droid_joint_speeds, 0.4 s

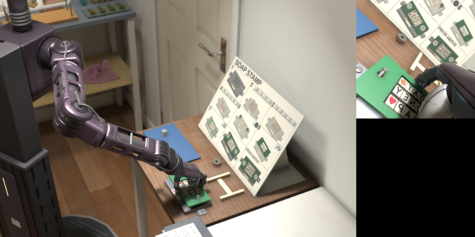R joints 91 140 -122 92 107 -23 -30, 68 -612 32, 0 -2 -100, 84 -55 1, 69, tips 13 0 104, 20 81 106, 5 81 106, -8 36 47, -18 35 43. Torso joints 716. Base. Camera -953 -1270 1140, 68 46 -57, 55 -84 -3

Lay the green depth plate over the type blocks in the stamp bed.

[0.00, 0.00, 0.00, 0.00, 0.00, 0.00, 0.00, 0.09, -0.003, -0.063, 0.001, 0.002, 0.035, -0.003, 0.000, 0.035, 0.000, 0.000, 0.000, 0.000, 0.000, 0.000, 0.000, 0.000, 0.000, 0.000, 0.000]
